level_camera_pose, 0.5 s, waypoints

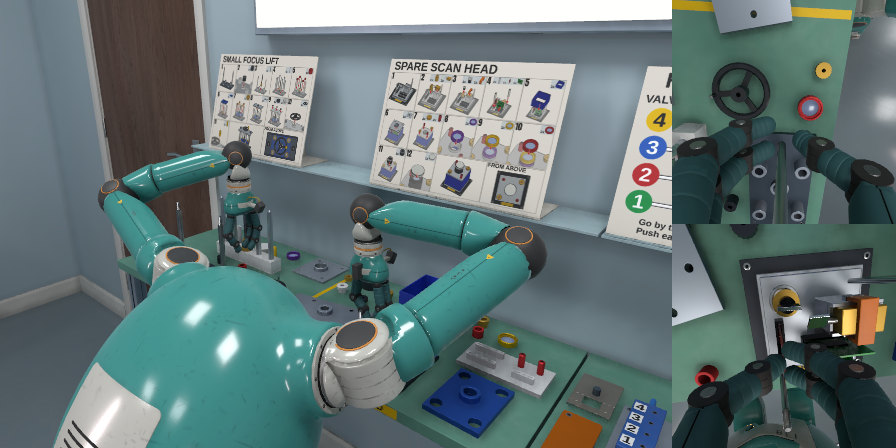R 75 551 943, 4 100 -6, 73 -7 -67, 0, tips 0 -7 145, 12 6 147, -12 7 147. L -239 495 1208, 0 100 -1, -65 0 -76, 14, tips 0 16 146, 12 -15 147, -12 -15 147. Base. Camera 651, 0 34 94, 100 0 0
R519638486504600494573493433000t500500500i500500500m500500500 L440624552500600499435500424014t500500500i500500500m500500500 B500500500

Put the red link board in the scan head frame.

R519641486504600494574493433000t500511495i500489495m500490496 L440624552500600499435500424013
